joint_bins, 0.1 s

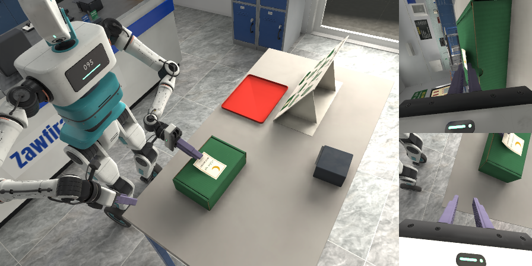R joints 57 73 -60 103 99 -71 -68, 462 -304 920, 16 42 -89, 98 0 17, 40. L joints 45 17 -85 94 -30 -68 0, 591 -13 882, 96 -14 -26, -26 4 -97, 11. Torso joints 381. Base. Camera 1012 -559 1818, -39 53 -75, 88 47 -12

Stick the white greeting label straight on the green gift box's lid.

128 128 128 128 128 128 128 80 129 130 124 133 128 124 130 22 129 128 128 128
